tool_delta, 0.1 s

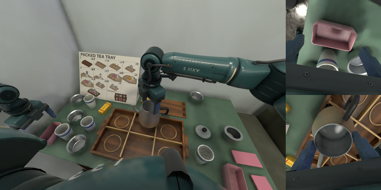R 31 345 298, 0 100 0, 55 0 -84, 73. L -458 435 247, 0 100 0, 9 0 100, 109. Base. Camera 526, 0 69 73, 100 0 0

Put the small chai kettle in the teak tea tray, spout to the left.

R480493504500499512491 L500500500 B500500500
